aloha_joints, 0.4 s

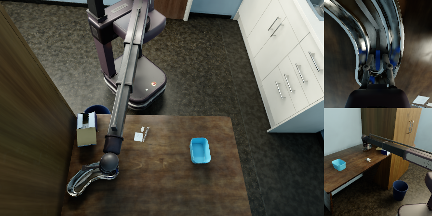R joints 52 245 244 -14 -87 -106, 621 -796 798, -16 -19 -97, -81 58 2, 19. Torso joints 487. Camera 857 -799 1818, -24 41 -88, 73 68 12
[0.900, 0.245, 0.244, -0.245, -1.520, -1.843, 0.27, 0.487]

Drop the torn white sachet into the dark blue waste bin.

[0.809, 0.228, 0.226, -0.684, -1.445, -1.974, 0.27, 0.487]
